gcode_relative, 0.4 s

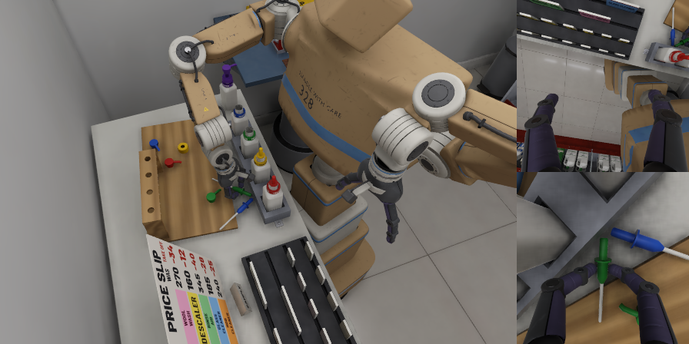R 304 -103 871, -21 4 -98, 86 48 -17, 16, tips 0 -17 146, 0 16 146. L 220 270 1206, 0 0 -100, 0 -100 0, 126, tips 0 75 146, 0 -74 147. Base. Camera 608 443 1876, -32 -46 -83, -82 57 0

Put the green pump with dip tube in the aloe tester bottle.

T1 G91 G1 X0.1 Y-0.1 Z-1.2 A0.0 B0.0 C0.0 S0.0
T1 M100 (thumb) 0.0 4.9 -1.7
T1 M100 (index) 0.0 -7.5 -2.6
